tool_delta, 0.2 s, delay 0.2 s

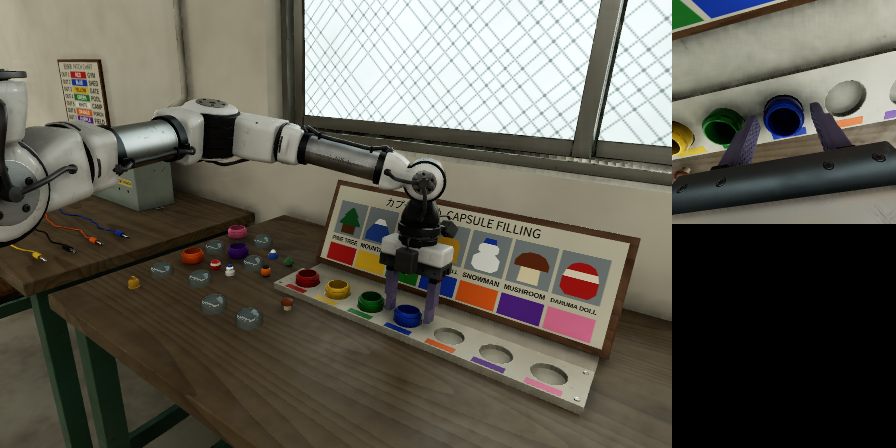R 133 381 661, -5 100 -8, 80 -1 -60, 62. Base. Camera 416, 1 33 94, 100 -2 0

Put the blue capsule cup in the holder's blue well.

R500500503500500500480 B500500500
